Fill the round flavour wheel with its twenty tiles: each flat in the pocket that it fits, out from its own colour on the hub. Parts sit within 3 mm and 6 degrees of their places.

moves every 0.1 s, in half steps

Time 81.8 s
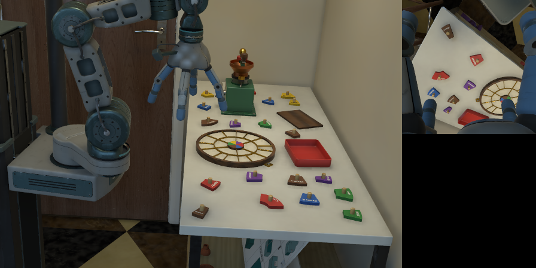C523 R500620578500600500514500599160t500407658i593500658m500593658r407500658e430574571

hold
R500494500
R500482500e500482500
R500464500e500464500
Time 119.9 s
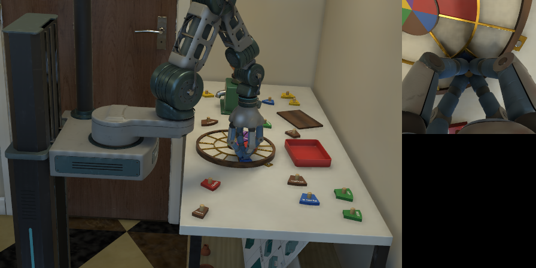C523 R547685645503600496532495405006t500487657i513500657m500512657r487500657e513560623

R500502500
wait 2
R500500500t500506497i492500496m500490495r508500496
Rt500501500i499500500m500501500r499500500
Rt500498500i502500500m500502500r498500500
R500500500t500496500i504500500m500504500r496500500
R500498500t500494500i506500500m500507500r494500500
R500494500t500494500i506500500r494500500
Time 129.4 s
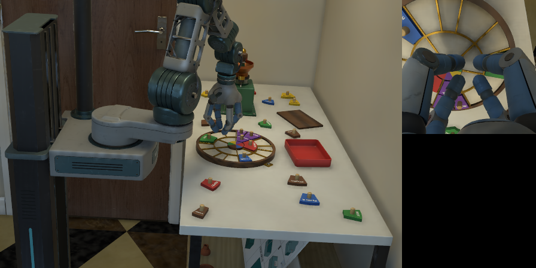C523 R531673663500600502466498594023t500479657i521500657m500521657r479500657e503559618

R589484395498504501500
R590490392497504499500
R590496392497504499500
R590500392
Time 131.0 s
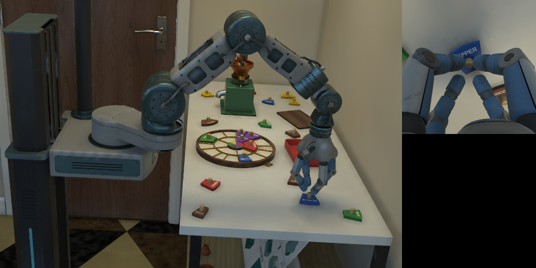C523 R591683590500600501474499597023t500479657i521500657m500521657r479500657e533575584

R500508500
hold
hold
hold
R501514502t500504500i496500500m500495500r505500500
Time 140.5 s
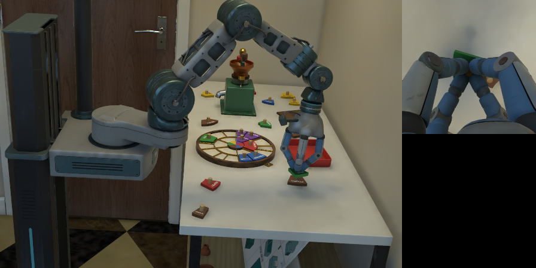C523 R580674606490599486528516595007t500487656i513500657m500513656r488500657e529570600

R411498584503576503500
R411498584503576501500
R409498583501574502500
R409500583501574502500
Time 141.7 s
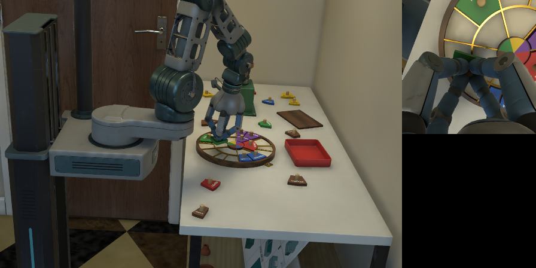C523 R525676658488599511594515470007t500487656i513500657m500513656r488500657e504556614

R447524546503544501500e494508521
R469524527503526501500e502508520
R485520513500514500500e505508515
R495514506e505508509
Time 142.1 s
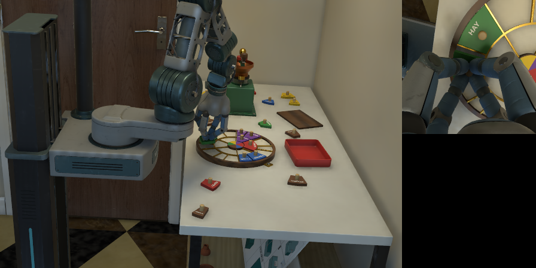C523 R518680665490599514585515450007t500487656i513500657m500513656r488500657e504558619

R499508503
R500504500503500501500
R500500500
hold
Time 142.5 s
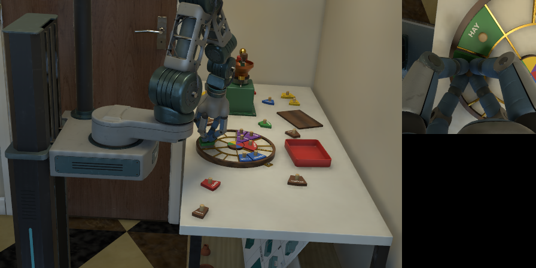C523 R517682665490598515584516449007t500487656i513500657m500513656r488500657e504559619

hold
R500504500497502497500
R500508500494506494500
R498512501494506494500
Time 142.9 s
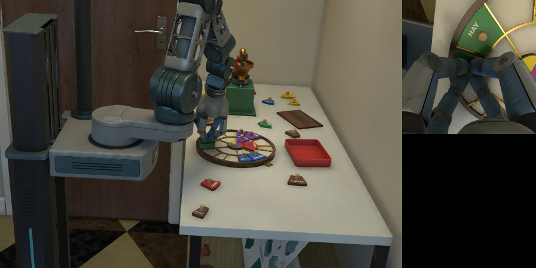C523 R517682665492599514584514448007t500487656i513500657m500513656r488500657e504559620

R498514501495502497500e502510512
R500514500
R502510499
R500504500
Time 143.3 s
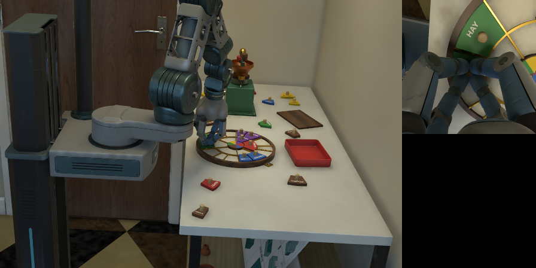C523 R517685665494599511584511446007t500487656i513500657m500512656r488500657e504560622

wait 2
Rt500505498i492500496m500492496r508500496
R500500500t500501500i499500500m500501500r499500500
Rt500498500i502500500m500502500r498500500
R500500500t500496500i504500500m500504500r496500500
R500498500t500495500i504500500m500504500r496500500
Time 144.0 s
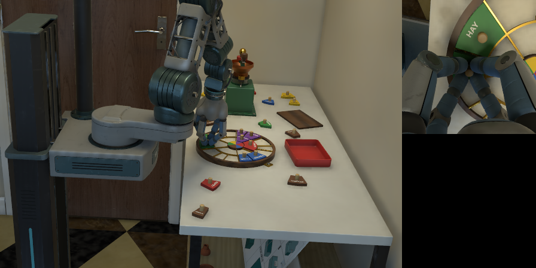C523 R517685665494599511584511446013t500483657i516500657m500516656r484500657e504560622

R500494500t500497500i503500500m500503500
R499480498500502500500t500498500i503500500m500503500r496500500
R501464497t500498500m500503500
R507436489498504501500i502500500
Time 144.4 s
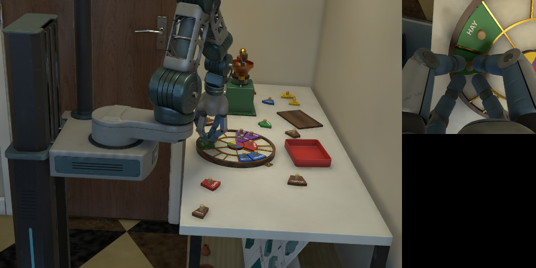C523 R517680665494599511583511445020t500480657i520500657m500519657r480500657e503559619

R514412479497508499500m500502501
R523396466496516499500t500499501
R527390454494520500500
R534390447494524500500r499500500
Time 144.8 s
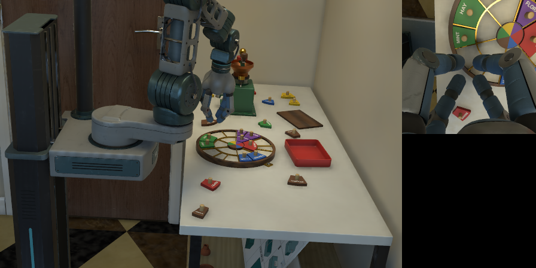C523 R521661658496599509578509438023t500479658i521500657m500521657r480500657e494554602

R538392440494526500500
R540394435492526500500
R542396434491528499500
R542396434491528499500
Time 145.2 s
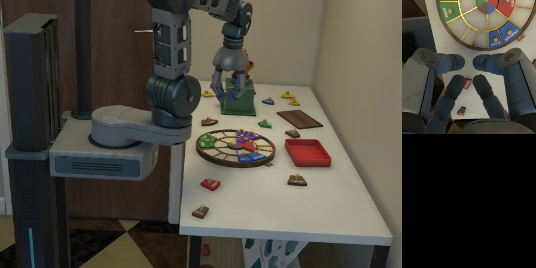C523 R530636644498600505563505422023t500479658i521500657m500521657r479500657e486554589

R540396435491528499500e483500474
R538404440491526499500
R534416447493522498500
R524438463496518499500
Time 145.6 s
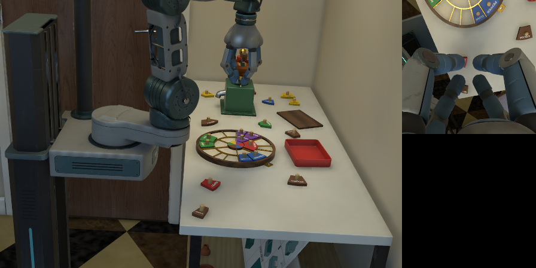C523 R537618632500600501549501413023t500479658i521500657m500521657r479500657e483554585

R516458476497512499500
R510476486497506499500
R505486494
R502494499498502501500
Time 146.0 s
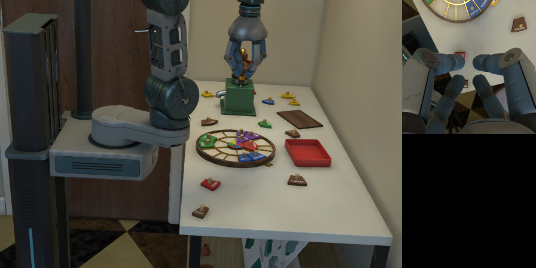C523 R539613629500600500545500411023t500479658i521500657m500521657r479500657e482554585

hold
hold
hold
B498500502
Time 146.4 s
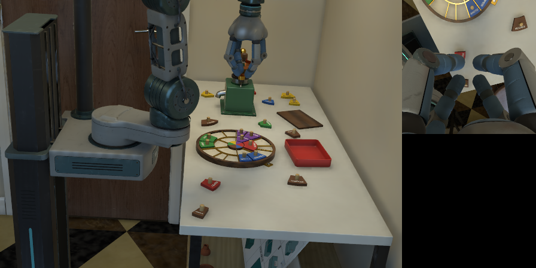C523 R539613629500600500545500411023t500479658i521500657m500521657r479500657e483554585

B491500510
B481500521
B471499531
B462499539
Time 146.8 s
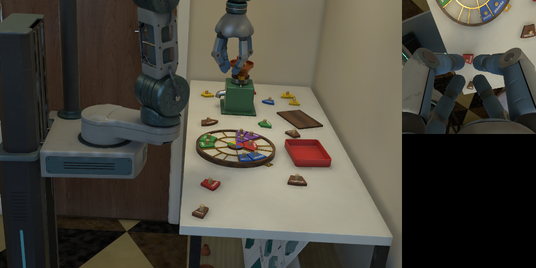C523 R527613637500600500552500415023t500479658i521500657m500521657r479500657e476554588

R498500501 B454498548
B447498557
R496500501500498500500 B441497564
R498500501 B437496569
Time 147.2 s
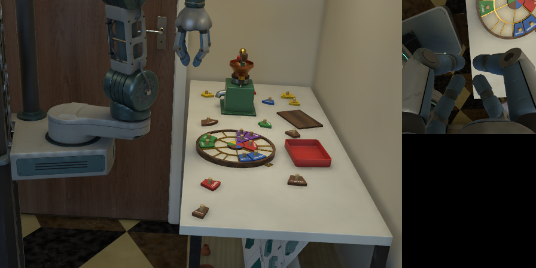C523 R496613651500600500567500426023t500479658i521500657m500521657r479500657e456554593

B434496574
B433496575
B434496575
B435495574
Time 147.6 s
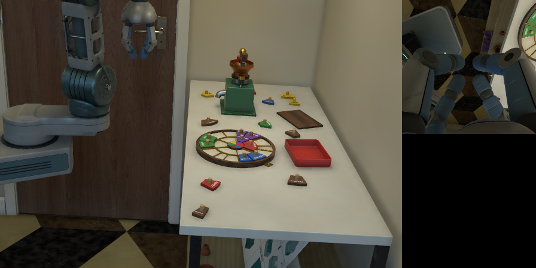C523 R454613660500600500582500443023t500479658i521500657m500521657r479500657e429554595

B438496569
B443496562
B450497555
B457497548
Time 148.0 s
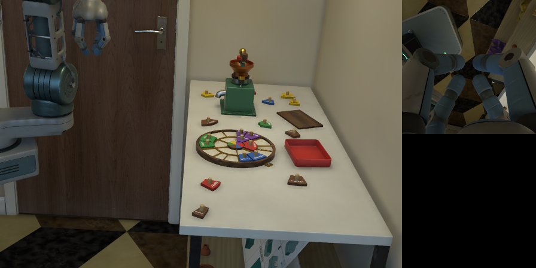C523 R422613661500600500591500458023t500479658i521500657m500521657r479500657e406554591

B465498538
B474499527
R504500499 B484499515
B494499507
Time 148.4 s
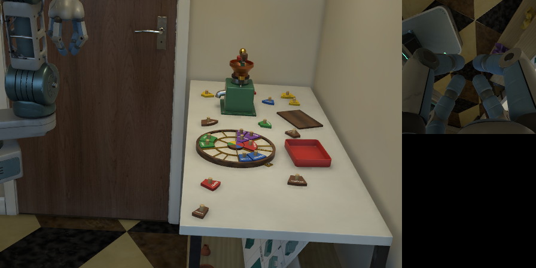C523 R405613658500600500594500467023t500479658i521500657m500521657r479500657e395554587

R504500501500502500500 B503499505
B511499510
B519500518
B526500528
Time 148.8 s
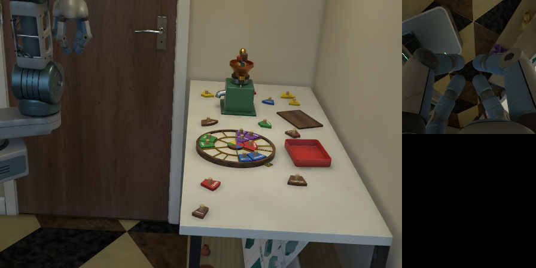C523 R407613661500600500594500467023t500479658i521500657m500521657r479500657e398554590

B532501535
B539501539
R499500503 B545502543
B551502547
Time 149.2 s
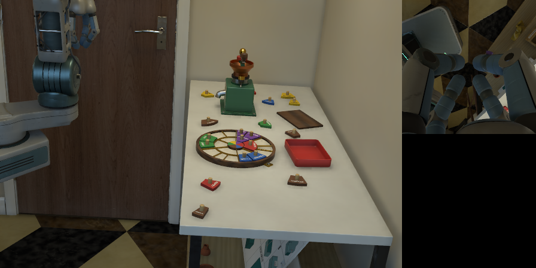C523 R410613682500600500598500478023t500479658i521500657m500521657r479500657e407554607

R499502503500498500500 B556503551
B560504554
R500500500 B564504557
B567505556
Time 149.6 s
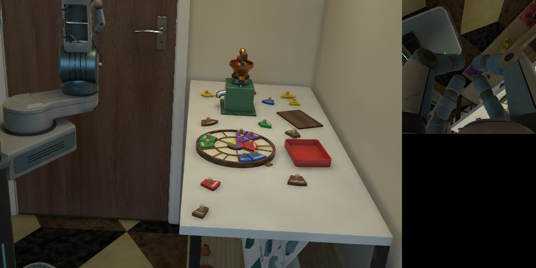C523 R409613706500600500600500492023t500479658i521500657m500521657r479500657e418554635

B569505557
B571505558
B572505557
B571505556
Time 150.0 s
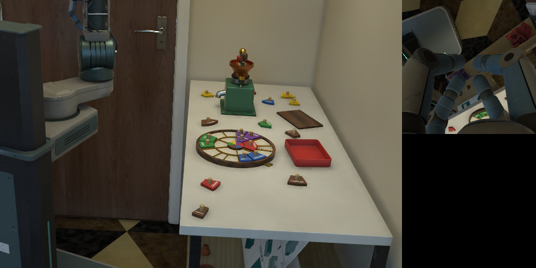C523 R403613742500600500599500512023t500479658i521500657m500521657r479500657e425554670

B570505554
B568505552
B566504550
R500500500 B563504547
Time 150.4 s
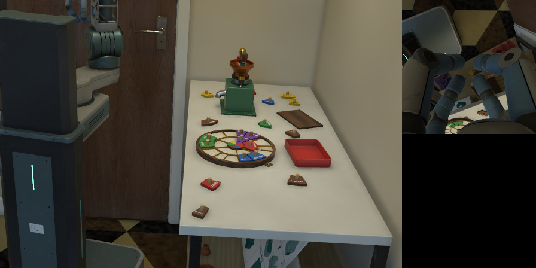C523 R393613771500600500596500528023t500479658i521500657m500521657r479500657e426554704

B559504544
B554503541
B548503535
B543503532
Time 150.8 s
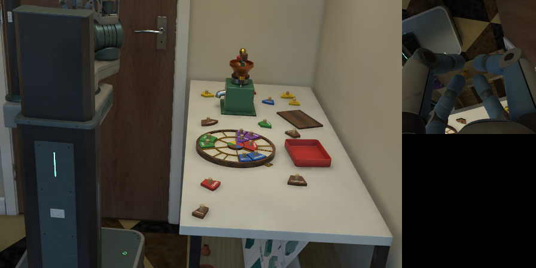C523 R381613793500600500591500541023t500479658i521500657m500521657r479500657e424554731

B537502528
B530502520
B522502514
R501498497 B515501508
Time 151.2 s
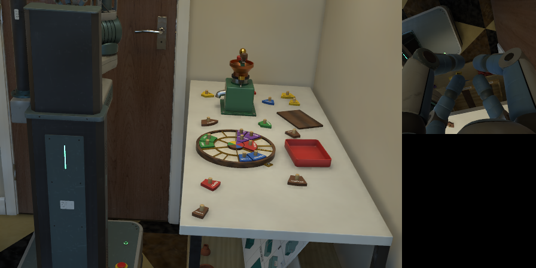C523 R374613803500600500588500547023t500479658i521500657m500521657r479500657e420554747

B508501502
R502500499 B503501499
B501501494
B501501489
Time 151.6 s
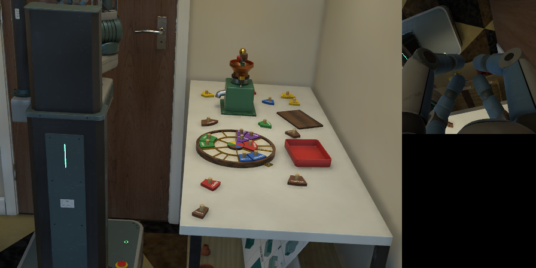C523 R376613805500600500589500546023t500479658i521500657m500521657r479500657e420554749

B503501482
B505501474
R502500499500502500500 B506501466
B506501459
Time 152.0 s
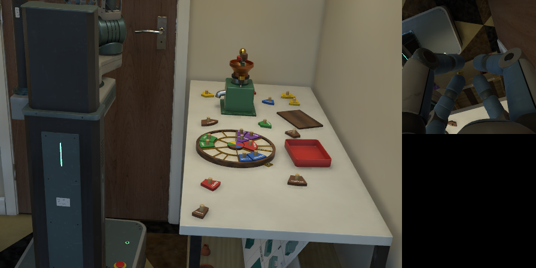C523 R384613809500600500593500538023t500479658i521500657m500521657r479500657e424554749

B507501453
B509501447
R501500502 B510501440
B511500434
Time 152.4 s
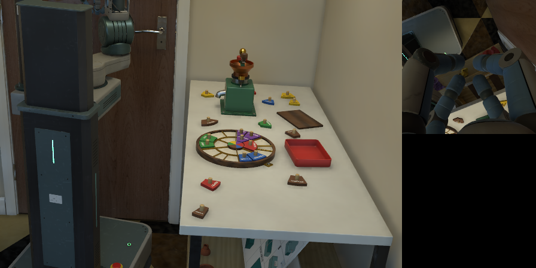C523 R399613813500600500597500525023t500479658i521500657m500521657r479500657e431554749

B512500429
R502500499 B513500425
B513500420
R502500499 B514500416
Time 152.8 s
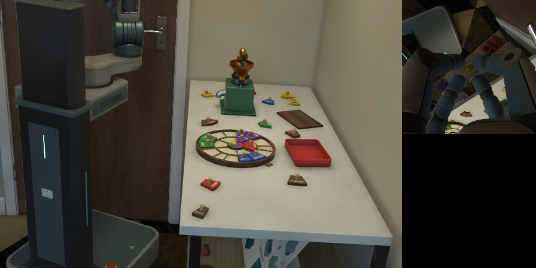C523 R426613817500600500600500502023t500479658i521500657m500521657r479500657e440554747

B514500413
B515500411
B515499409
B515499407
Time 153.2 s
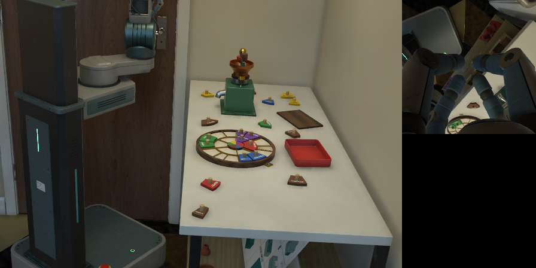C523 R454613813500600500597500477023t500479658i521500657m500521657r479500657e451554742

B515499406
B516499408
B516499409
B515499409
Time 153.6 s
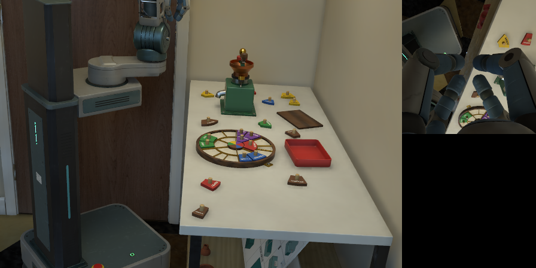C523 R482613802500600500588500453023t500479658i521500657m500521657r479500657e460554734

B515499411
B515499415
B514499418
B513499421
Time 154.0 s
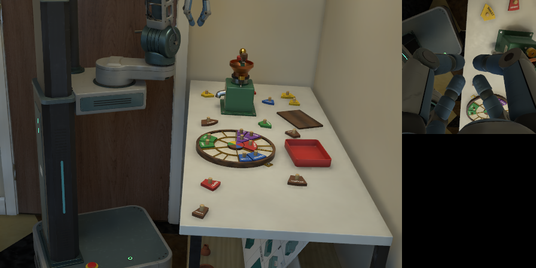C523 R504613786500600500575500434023t500479658i521500657m500521657r479500657e467554725

B513499425
B512499431
B511500435
B510500441
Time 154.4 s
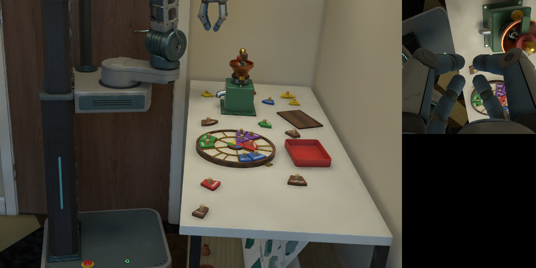C523 R517613771500600500562500422023t500479658i521500657m500521657r479500657e471554716

B509500447
B508500454
B507500461
B506500467
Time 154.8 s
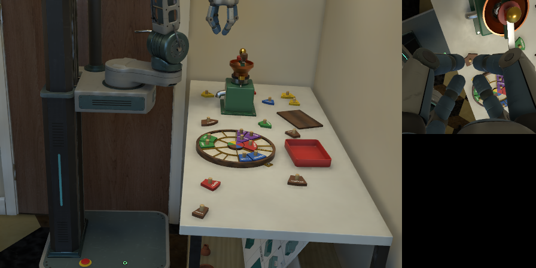C523 R527613757500600500550500413023t500479658i521500657m500521657r479500657e472554710

R499500503 B505500474
B504500482
B502500489
hold
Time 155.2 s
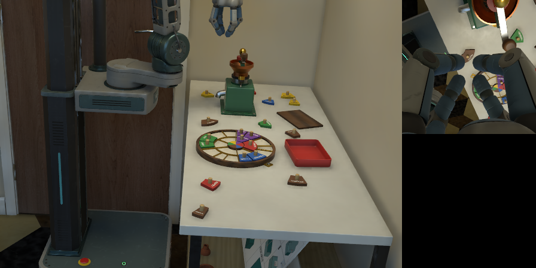C523 R529613752500600500545500411023t500479658i521500657m500521657r479500657e473554707

hold
hold
hold
hold
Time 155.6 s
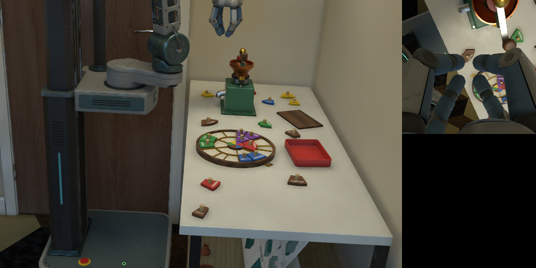C523 R529613752500600500545500411023t500479658i521500657m500521657r479500657e473554707

hold
hold
B504500500
B514500499
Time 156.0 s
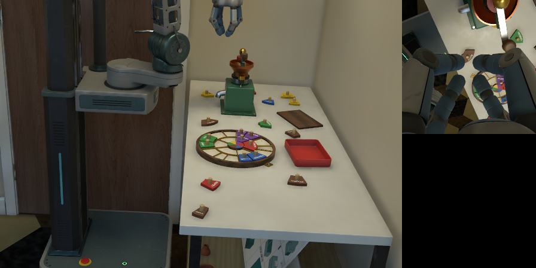C523 R530613752500600500546500411023t500479658i521500657m500521657r479500657e473554707

B524500498
B525500495
B515500493
hold
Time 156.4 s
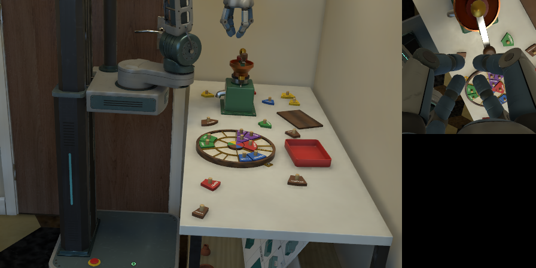C523 R539613752500600500545500411023t500479658i521500657m500521657r479500657e482554707

hold
hold
hold
hold
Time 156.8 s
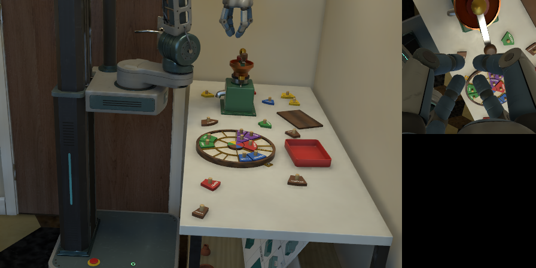C523 R539613751500600500545500411023t500479658i521500657m500521657r479500657e482554707

hold
hold
hold
hold
